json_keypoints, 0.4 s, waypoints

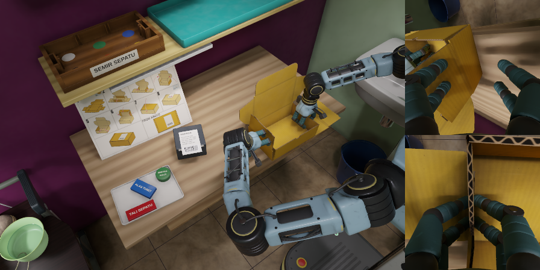R 498 -105 776, 0 0 -100, -1 100 0, 0, tips 17 -6 130, 19 6 130, -19 6 130, -19 -8 130. L 479 179 862, 18 -59 -79, 29 80 -53, 68, tips 19 42 131, 19 -42 131, -19 -41 131, -19 42 131. Base. Camera -1 688 1786, 54 -32 -78, -56 -82 -5
{"right": {"points": [497.5, -104.9, 896.4, 497.8, -114.8, 776.4, 497.6, -94.8, 776.4], "thumb": [17.0, -6.4, 129.8], "index": [18.6, 6.3, 129.6], "middle": [-18.6, 5.5, 129.5], "ring": [-18.6, -7.7, 129.7]}, "left": {"points": [458.1, 249.1, 956.7, 492.3, 213.8, 838.7, 466.4, 143.7, 885.0], "thumb": [18.5, 42.3, 131.3], "index": [18.6, -41.9, 131.2], "middle": [-18.6, -41.4, 130.9], "ring": [-18.6, 41.6, 131.0]}, "base": [0.0, 0.0, 0.000]}

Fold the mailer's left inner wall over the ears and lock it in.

{"right": {"points": [496.7, -106.4, 881.0, 496.9, -116.2, 761.0, 496.7, -96.2, 761.0], "thumb": [18.7, 7.3, 123.4], "index": [18.6, -13.9, 119.5], "middle": [-18.6, -14.1, 118.4], "ring": [-18.6, 13.7, 118.2]}, "left": {"points": [492.8, 223.9, 971.8, 492.5, 190.4, 848.4, 492.7, 118.5, 899.5], "thumb": [18.5, 42.5, 131.3], "index": [18.6, -42.2, 131.2], "middle": [-18.6, -42.5, 131.4], "ring": [-18.6, 41.3, 131.0]}, "base": [0.0, 0.1, 0.000]}
